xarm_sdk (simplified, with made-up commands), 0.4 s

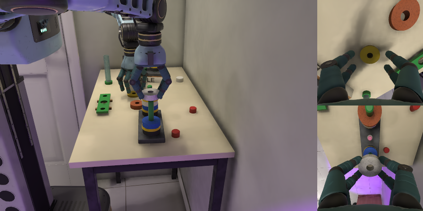R 441 -149 151, 0 0 -100, 100 6 0, 35, tips 19 -25 131, 19 26 131, -19 25 131, -19 -26 131. L 356 171 40, 0 0 -100, -66 -75 0, 67, tips 18 42 131, 19 -42 131, -19 -42 131, -19 42 131. Base. Camera 467 -795 424, -1 90 -44, 100 1 0
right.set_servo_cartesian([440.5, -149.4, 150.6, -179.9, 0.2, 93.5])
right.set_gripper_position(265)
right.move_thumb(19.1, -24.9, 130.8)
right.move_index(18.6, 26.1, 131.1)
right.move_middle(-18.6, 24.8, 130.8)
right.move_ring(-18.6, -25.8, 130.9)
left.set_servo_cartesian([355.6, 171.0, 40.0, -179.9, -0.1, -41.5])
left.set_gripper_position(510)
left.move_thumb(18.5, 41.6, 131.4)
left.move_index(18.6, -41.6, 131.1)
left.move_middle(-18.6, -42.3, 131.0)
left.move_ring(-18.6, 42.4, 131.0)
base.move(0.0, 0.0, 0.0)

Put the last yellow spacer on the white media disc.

right.set_servo_cartesian([440.4, -149.9, 143.7, -180.1, 0.1, 93.5])
right.set_gripper_position(153)
right.move_thumb(18.9, -16.8, 129.1)
right.move_index(18.6, 12.4, 127.5)
right.move_middle(-18.6, 12.7, 127.5)
right.move_ring(-18.6, -12.3, 127.5)
left.set_servo_cartesian([355.8, 171.2, 39.9, -179.9, 0.0, -41.5])
left.set_gripper_position(509)
left.move_thumb(18.5, 41.5, 131.2)
left.move_index(18.6, -41.9, 130.7)
left.move_middle(-18.6, -42.1, 131.0)
left.move_ring(-18.6, 42.7, 131.3)
